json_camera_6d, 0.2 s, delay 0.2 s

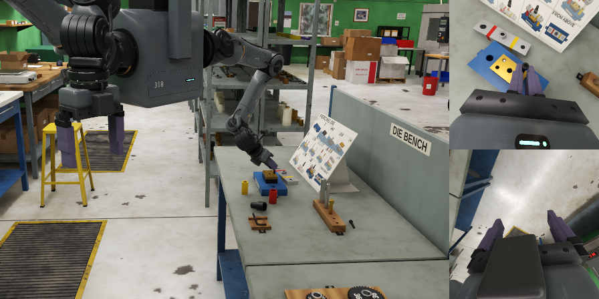R -239 7 811, -3 96 29, -61 22 -76, 94. L 207 70 1908, 60 52 61, 58 25 -77, 12. Base. Camera 730, 3 -96 -29
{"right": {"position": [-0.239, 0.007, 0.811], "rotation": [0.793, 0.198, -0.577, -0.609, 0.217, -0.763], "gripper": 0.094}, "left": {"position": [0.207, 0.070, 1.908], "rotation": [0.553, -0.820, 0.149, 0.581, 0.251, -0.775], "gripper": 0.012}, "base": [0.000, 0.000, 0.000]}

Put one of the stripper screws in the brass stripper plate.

{"right": {"position": [-0.239, 0.007, 0.811], "rotation": [0.793, 0.198, -0.577, -0.609, 0.217, -0.763], "gripper": 0.094}, "left": {"position": [0.207, 0.086, 1.914], "rotation": [0.542, -0.825, 0.156, 0.587, 0.240, -0.773], "gripper": 0.000}, "base": [0.000, 0.000, 0.000]}
